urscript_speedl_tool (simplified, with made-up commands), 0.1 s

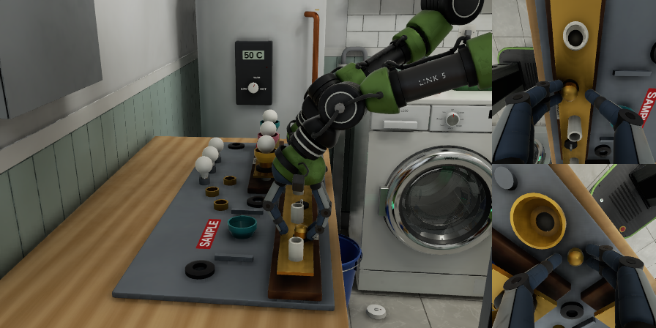R 133 440 1126, 0 100 0, 70 0 -71, 36, tips 0 -27 145, 12 26 147, -12 26 146. L 86 396 791, 0 100 0, -98 0 20, 33, tips 0 25 145, 12 -25 147, -12 -25 147. Base. Camera 470, 0 33 94, 100 1 0

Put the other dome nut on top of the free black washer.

right: speedl(in_tool([0.000, 0.000, 0.000, 0.00, 0.00, 0.00]), a=5)
right: rq_move(202)
right: set_thumb([0.000, 0.000, 0.000])
right: set_index([0.000, 0.000, 0.000])
right: set_middle([0.000, 0.000, 0.000])
left: speedl(in_tool([0.000, 0.000, 0.000, 0.00, 0.00, 0.00]), a=5)
left: rq_move(188)
left: set_thumb([0.000, 0.000, 0.000])
left: set_index([0.000, 0.000, 0.000])
left: set_middle([0.000, 0.000, 0.000])
set_base([0.000, 0.000, 0.00])
